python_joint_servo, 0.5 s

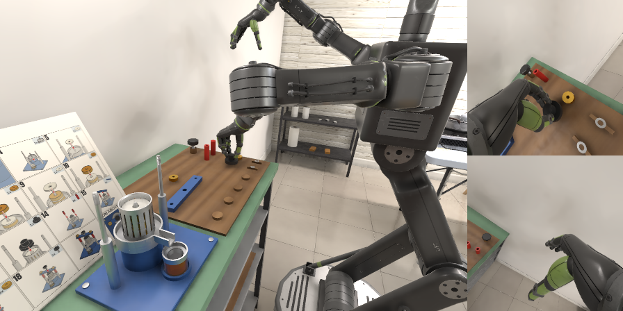R joints 118 43 -85 87 -96 89 -137, 548 -222 415, 0 0 -100, 100 0 0, 96, tips 15 -12 123, 21 106 124, 4 106 125, -13 107 122, -28 104 102. L joints 86 30 -108 106 43 -57 75, 493 40 49, 0 0 -100, -94 34 1, 18, tips 15 -28 124, 24 -61 125, 7 -61 125, -9 -40 60, -21 -40 54. Torso joints 455. Base. Camera 193 816 416, 32 -85 -41, -93 -37 4
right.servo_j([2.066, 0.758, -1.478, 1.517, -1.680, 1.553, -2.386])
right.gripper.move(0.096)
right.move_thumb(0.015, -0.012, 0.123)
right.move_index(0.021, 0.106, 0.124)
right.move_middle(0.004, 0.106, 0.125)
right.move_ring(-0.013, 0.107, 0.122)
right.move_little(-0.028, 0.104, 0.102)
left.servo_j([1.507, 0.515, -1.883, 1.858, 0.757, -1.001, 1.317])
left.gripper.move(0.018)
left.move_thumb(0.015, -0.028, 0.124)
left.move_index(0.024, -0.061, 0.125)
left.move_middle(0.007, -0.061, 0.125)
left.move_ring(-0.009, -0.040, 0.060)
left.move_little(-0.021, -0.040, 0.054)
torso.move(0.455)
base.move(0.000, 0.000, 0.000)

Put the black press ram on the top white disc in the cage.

right.servo_j([2.065, 0.759, -1.479, 1.520, -1.681, 1.552, -2.385])
left.servo_j([1.670, 0.778, -1.878, 1.999, 0.931, -0.993, 1.164])
left.gripper.move(0.003)
left.move_thumb(0.017, -0.049, 0.118)
left.move_index(0.022, -0.051, 0.122)
left.move_middle(0.005, -0.051, 0.121)
left.move_ring(-0.010, -0.042, 0.057)
left.move_little(-0.021, -0.042, 0.051)
torso.move(0.456)
